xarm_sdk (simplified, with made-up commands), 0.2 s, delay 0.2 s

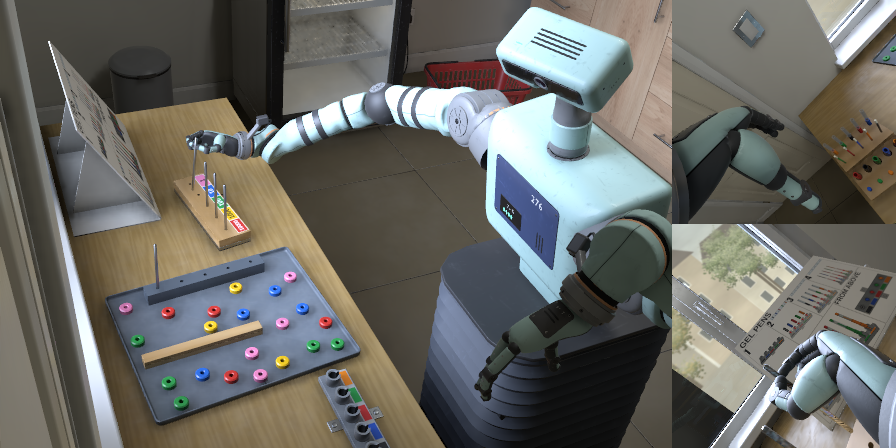R 544 -601 161, 76 62 20, 63 -78 0, 0, tips 14 31 90, 16 43 91, 5 38 53. L 404 388 426, 0 0 -100, -100 0 0, 81, tips 13 10 103, 18 -89 104, 3 -90 105. Base. Camera 889 870 1137, -34 -71 -62, -92 39 6
right.set_servo_cartesian([544.5, -601.0, 161.5, 1.0, -78.6, -142.1])
right.set_gripper_position(0)
right.move_thumb(14.2, 31.0, 89.6)
right.move_index(16.0, 43.4, 91.2)
right.move_middle(5.5, 37.7, 53.1)
left.set_servo_cartesian([404.2, 388.3, 426.2, 180.0, 0.1, -90.0])
left.set_gripper_position(850)
left.move_thumb(12.7, 10.3, 103.3)
left.move_index(17.8, -89.0, 104.3)
left.move_middle(3.4, -89.5, 105.2)
base.move(0.0, 0.0, 0.0)

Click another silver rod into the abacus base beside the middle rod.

right.set_servo_cartesian([541.9, -601.4, 155.0, -23.5, -82.3, -117.9])
right.set_gripper_position(2)
right.move_thumb(15.7, 40.5, 84.7)
right.move_index(18.1, 34.5, 85.5)
right.move_middle(5.5, 37.7, 53.0)
left.set_servo_cartesian([404.3, 388.1, 426.2, 180.0, 0.1, -90.0])
